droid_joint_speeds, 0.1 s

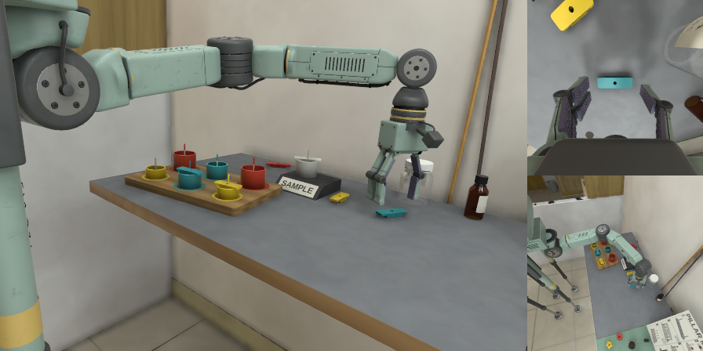R joints 2 99 93 74 80 90 50, 700 -388 48, -1 0 -100, 81 -59 -1, 82. Torso joints 599. Base. Camera -43 -545 273, 81 52 -27, 55 -83 6

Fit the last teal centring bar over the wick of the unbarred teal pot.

[0.02, -0.01, 0.00, -0.02, 0.00, 0.00, 0.01, 0.32, 0.000, 0.000, 0.000, 0.00]
